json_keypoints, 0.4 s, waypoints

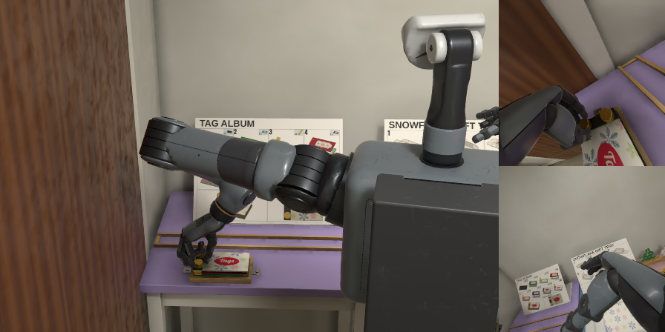R 489 -93 1213, 12 86 -50, 99 -15 -1, 96, tips 17 -13 122, 29 106 123, 6 107 125, -18 107 121. L 390 533 852, 0 0 -100, 36 -93 0, 17, tips 18 -31 123, 25 -65 124, 6 -64 124, -13 -41 58. Base. Camera -1015 39 1787, 88 23 -42, 24 -97 -1
{"right": {"points": [474.1, -195.6, 1273.1, 431.5, -84.4, 1213.2, 546.2, -101.4, 1212.4], "thumb": [16.8, -12.7, 121.9], "index": [29.1, 106.0, 123.5], "middle": [5.6, 107.0, 124.6], "ring": [-18.0, 106.8, 121.1]}, "left": {"points": [390.1, 533.4, 971.7, 397.1, 515.8, 851.8, 383.6, 550.4, 851.7], "thumb": [17.5, -30.9, 123.0], "index": [25.1, -64.8, 124.2], "middle": [5.6, -64.3, 124.1], "ring": [-13.4, -41.3, 57.8]}, "base": [0.0, 0.0, 0.000]}

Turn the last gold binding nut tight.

{"right": {"points": [474.7, -195.0, 1273.0, 432.1, -83.9, 1213.1, 546.9, -100.9, 1212.2]}, "left": {"points": [388.4, 533.3, 970.3, 382.5, 523.4, 850.4, 393.7, 542.7, 850.3], "thumb": [16.6, -39.1, 121.0], "index": [25.2, -61.3, 123.3], "middle": [5.6, -59.6, 123.1], "ring": [-13.3, -41.5, 57.3]}, "base": [0.1, 0.0, 0.000]}
